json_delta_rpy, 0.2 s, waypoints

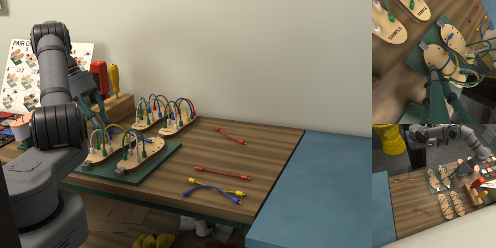R 569 173 47, -5 -52 -85, -9 -85 52, 20. Base. Camera -460 -630 598, 82 42 -39, 43 -90 -6

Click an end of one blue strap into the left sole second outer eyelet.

{"arm": {"position": {"x": -0.5, "y": -0.9, "z": 2.0}, "rotation": {"roll": 0.0, "pitch": 0.0, "yaw": 0.5}, "grip": 0.19}, "base": {"forward": 0.0, "left": 0.1, "turn_left": 0.0}}
